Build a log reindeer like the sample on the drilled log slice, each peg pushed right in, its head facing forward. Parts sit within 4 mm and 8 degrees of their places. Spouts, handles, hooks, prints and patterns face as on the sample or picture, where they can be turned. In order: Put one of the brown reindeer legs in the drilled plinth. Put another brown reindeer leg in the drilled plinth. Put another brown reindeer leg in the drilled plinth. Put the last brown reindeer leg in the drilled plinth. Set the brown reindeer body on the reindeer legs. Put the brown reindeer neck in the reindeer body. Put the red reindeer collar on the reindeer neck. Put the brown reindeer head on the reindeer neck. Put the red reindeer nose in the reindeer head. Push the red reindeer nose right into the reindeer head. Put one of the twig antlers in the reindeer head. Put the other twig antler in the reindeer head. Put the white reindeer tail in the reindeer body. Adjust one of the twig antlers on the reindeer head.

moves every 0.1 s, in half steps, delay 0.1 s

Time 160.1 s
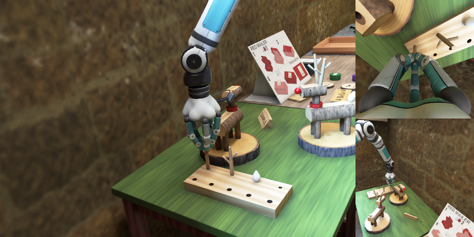C522 R501611470500600500450500413004t500490648i510497652m506509649r494508650l490497651e564468462

Rt500524485i468511471m480472477r518476475l529510473
Rt500526482i465511466m479469471r520473471l532511467
R503498500t500521486i470509475m483473478r517478479l526510477
Ri472509477
Rm484473479r518479479l525510479
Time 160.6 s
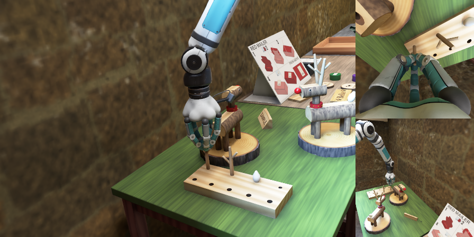C522 R501611470500600500450500413001t500492647i508498648m504508649r493507647l492497648e564469462

Rr519479479
hold
R502490501
R502480501
R503466502500500503500m485472478l524511480
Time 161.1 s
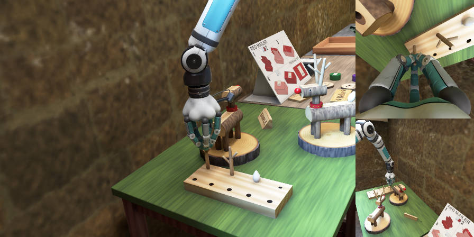C522 R501609470500600500450500413002t500492647i509498648m504508649r493507647l492497647e565467462

R506456505502504504500
R509448512501512508500i470508476r520480479l524512480
R513446520500522513500
R514444528501528518500
R516446535501530521500
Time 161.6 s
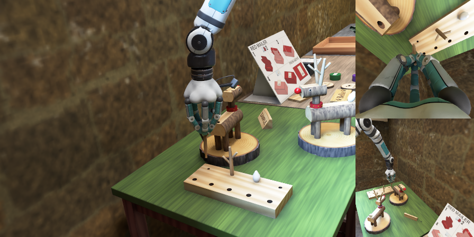C522 R502597474490600502439495421001t500492647i509498648m504508649r494507647l492497647e573455463

R518448536501530521500
R518450536500530520500
R518448539500532520500
R518448542500532520500
R518452542497530518500t500520487m485471477r520480479l523512480
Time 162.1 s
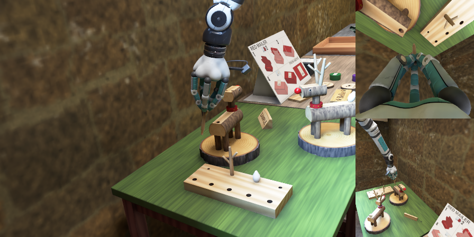C522 R506582485471595508420480444002t500492647i509498648m505508649r494507647l492497647e585443466

R516456538496528512500
R514464531497524508500
R510472523498518503500
R510474523497516500500
R514470528496520499500
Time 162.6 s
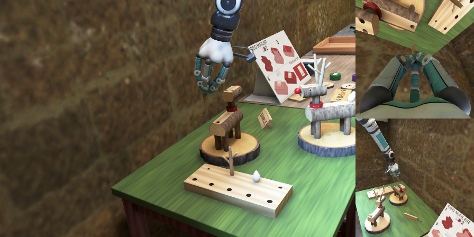C522 R509574493468594510411475462002t500492647i509497648m506508649r495508647l492498647e592437467

R516462535494526495500
R517456541490530490500i470510476m484471476l522510482
R516454545491532485500
R517456543491532483500
R518460542490532480500t500521486i468510473m483470474r520478477l524510480
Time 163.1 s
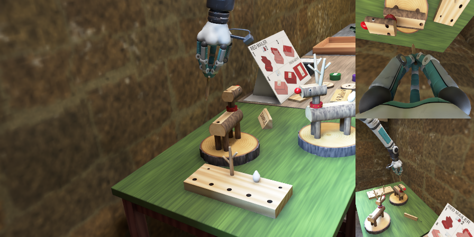C522 R513564503480598510403482487002t500492647i509497649m506508649r495508647l492498646e597435470

R518462542490530480500t500520487i470510475m484471476r519479479l522510482
R520468543491530478500r518479479
R521474541491530478500
R520484536491528478500l522509483
R520496526491524478500i470511475m483471475
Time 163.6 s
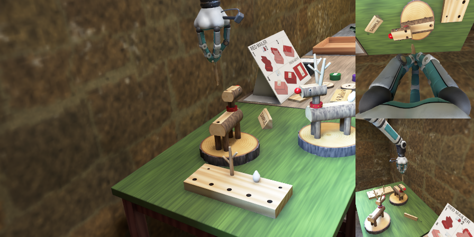C522 R518556514502600504401501516001t500492647i509497648m506507649r496508647l492498646e594438475

R517506518495518481500m483471476
R514510508497510488500
R509510502
R506504502500502500500
R504500501t501519487i470513474m481472475r517478479l522508483
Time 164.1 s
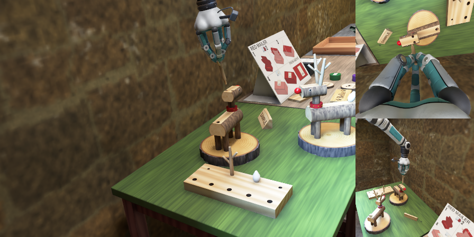C522 R521559516512599500404512524001t500492647i509497648m507507649r496509647l492499646e591441478

R504498501500500500500
R503498500
hold
Rt501519488r516478479l522507484
hold
hold
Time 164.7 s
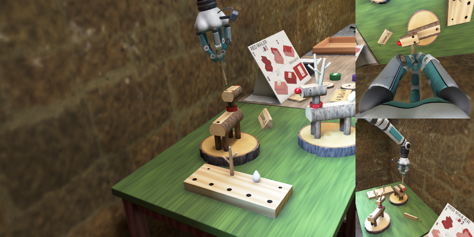C522 R521559516512599500404512524001t500492647i508497648m506507649r496508647l492499647e591441478

R504500501499504502500t501519488i471514475m481472475l522506484
R504502501498506503500
R507504500496508505500t501519488
R507504500497512508500t501519488i471515474m480472474r516477479
R507506500497512508500t501519488
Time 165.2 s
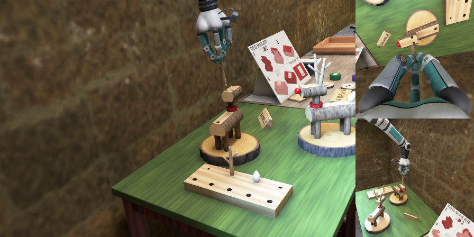C522 R521560516509600497405509531001t500492647i508497648m506507649r496508647l492498647e592441479

R507506500498512506500t501519488
R506504499496512505500t502519488l522506484
R506506499496510505500t502519488
R508510499498506503500t502519488l522505484
R507514498t502519488r515477479
